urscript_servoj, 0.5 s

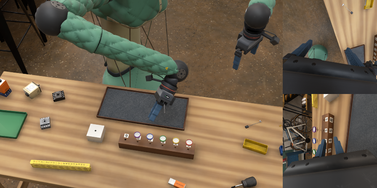R joints -47 127 30 117 68 -96 14, 687 -530 88, 8 -76 -65, -64 46 -61, 26. L joints 101 11 -86 79 99 -98 69, 822 -143 234, 0 0 -100, 0 -100 0, 110. Torso joints 523. Camera 1231 -1064 1165, -47 42 -77, 69 72 -3
servoj([-0.8205, 2.2142, 0.5187, 2.0480, 1.1846, -1.6703, 0.2432]) # right
rq_move(194) # right
servoj([1.7620, 0.1885, -1.5045, 1.3726, 1.7293, -1.7026, 1.2014]) # left
rq_move(0) # left
set_torso([0.523])

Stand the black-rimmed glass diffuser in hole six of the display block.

servoj([-0.8526, 2.0861, 0.6999, 2.0865, 1.3971, -1.5508, 0.9115]) # right
rq_move(201) # right
